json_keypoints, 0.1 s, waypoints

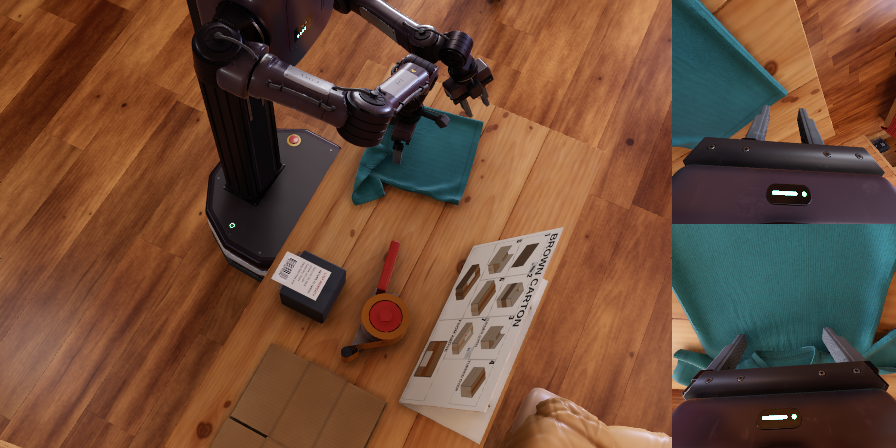R 362 69 18, 0 0 -100, 21 -98 0, 110. L 485 215 79, 40 8 -91, 46 84 28, 40. Base. Camera 713 -864 1624, -21 36 -91, 86 51 0
{"right": {"points": [361.3, 68.6, 137.9, 348.1, 132.4, 18.0, 375.1, 5.2, 17.9]}, "left": {"points": [437.2, 205.3, 188.6, 498.6, 240.5, 87.2, 471.0, 190.4, 70.6]}, "base": [0.0, 0.0, 0.000]}

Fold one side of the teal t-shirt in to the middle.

{"right": {"points": [360.4, 69.0, 136.9, 348.3, 132.9, 16.9, 374.4, 5.6, 16.9]}, "left": {"points": [439.4, 205.4, 186.3, 500.0, 240.0, 84.2, 472.4, 189.7, 68.2]}, "base": [-0.1, -0.1, 0.000]}
